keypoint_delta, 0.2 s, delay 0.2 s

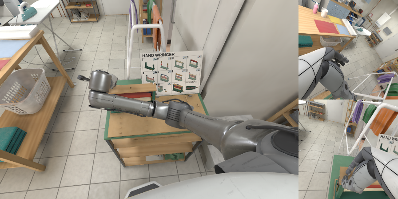R -237 545 501, -32 94 10, 28 -1 96, 8, tips 16 33 134, 16 68 135, 7 47 80, -11 44 71. L -383 111 366, 48 39 78, 86 -37 -34, 104, tips 9 10 133, 25 -112 135, 6 -113 135, -11 -113 131. Base. Head -17 52. Camera 754, 0 79 62, 100 0 0

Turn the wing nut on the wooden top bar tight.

R495494509516504487504504480t500500500i500500500m500500500r500499499 L500500500500500501500500501 B500500500
